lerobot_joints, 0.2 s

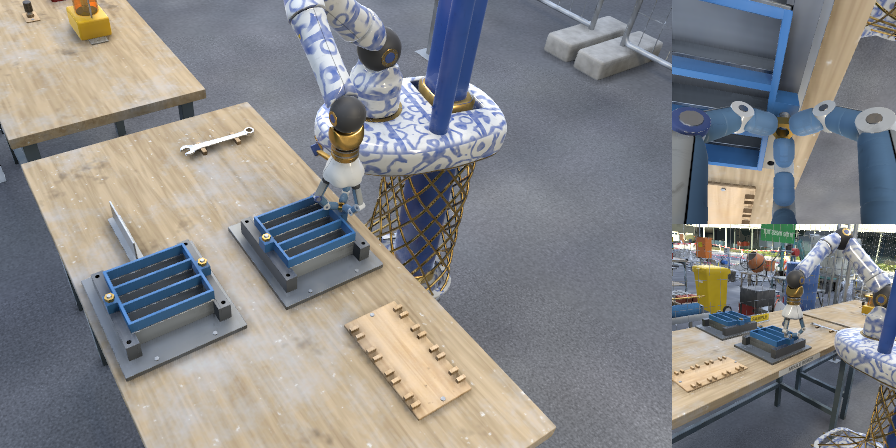R joints -6 44 64 118 -51 53 -74, 283 331 86, -1 0 -100, -99 13 1, 12, tips 0 -15 131, 12 6 131, -12 7 131. Torso joints 574. Base. Camera 737 1310 1031, -30 -67 -68, -93 37 5
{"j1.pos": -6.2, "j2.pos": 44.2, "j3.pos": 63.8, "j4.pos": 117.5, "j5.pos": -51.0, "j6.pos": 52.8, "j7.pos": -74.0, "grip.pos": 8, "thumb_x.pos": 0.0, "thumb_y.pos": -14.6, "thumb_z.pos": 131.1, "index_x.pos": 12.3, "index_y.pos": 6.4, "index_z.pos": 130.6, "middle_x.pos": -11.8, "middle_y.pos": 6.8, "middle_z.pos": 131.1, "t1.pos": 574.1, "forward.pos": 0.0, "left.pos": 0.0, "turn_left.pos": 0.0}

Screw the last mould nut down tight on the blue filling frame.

{"j1.pos": -9.9, "j2.pos": 41.2, "j3.pos": 58.3, "j4.pos": 117.6, "j5.pos": -47.2, "j6.pos": 49.4, "j7.pos": -48.6, "grip.pos": 0, "thumb_x.pos": 0.0, "thumb_y.pos": -0.3, "thumb_z.pos": 121.2, "index_x.pos": -7.1, "index_y.pos": -4.3, "index_z.pos": 115.1, "middle_x.pos": 8.0, "middle_y.pos": -3.9, "middle_z.pos": 114.6, "t1.pos": 574.4, "forward.pos": -0.1, "left.pos": 0.1, "turn_left.pos": 0.0}
